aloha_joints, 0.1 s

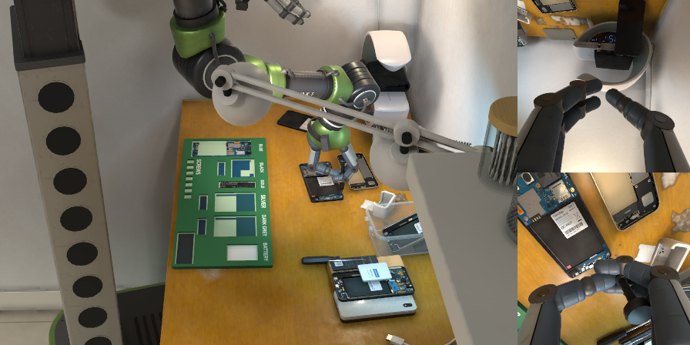R joints -13 4 70 18 -96 41, 428 -128 46, 16 -11 -98, 85 -48 19, 0, tips 0 4 125, 12 -1 128, -12 4 128. L joints -18 -31 128 -46 -57 -60, 438 165 302, 71 -29 -64, 35 94 -4, 4, tips 0 11 146, 12 -10 147, -12 -10 147. Torso joints 792. Base. Camera -115 -1398 1054, 23 78 -58, 96 -28 0
[-0.318, -0.544, 2.237, -0.800, -0.990, -1.056, 0.03, 0.000, 0.011, 0.146, 0.012, -0.010, 0.147, -0.012, -0.010, 0.147, -0.221, 0.068, 1.216, 0.321, -1.673, 0.712, 0.00, 0.000, 0.004, 0.125, 0.012, -0.001, 0.128, -0.012, 0.004, 0.128, 0.792, 0.000, 0.000, 0.000]

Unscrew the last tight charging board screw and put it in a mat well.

[-0.318, -0.544, 2.238, -0.799, -0.990, -1.056, 0.04, 0.000, 0.012, 0.146, 0.012, -0.011, 0.147, -0.012, -0.010, 0.146, -0.245, 0.073, 1.208, 0.029, -1.793, 0.105, 0.00, 0.000, 0.018, 0.112, 0.012, -0.015, 0.119, -0.012, -0.007, 0.121, 0.792, 0.000, 0.000, 0.000]
